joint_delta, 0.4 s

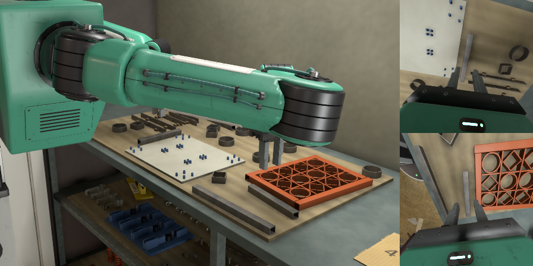R joints 81 55 -90 114 -98 86 -37, 517 -261 981, -1 0 -100, 99 10 -1, 36. L joints 91 61 -104 118 -97 78 -113, 494 294 971, 0 0 -100, -15 99 0, 31. Torso joints 703. Base. Camera -190 -1064 1422, 50 80 -33, 85 -53 1

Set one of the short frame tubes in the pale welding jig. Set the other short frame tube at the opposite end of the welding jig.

R489499498490487492552500 B500500500
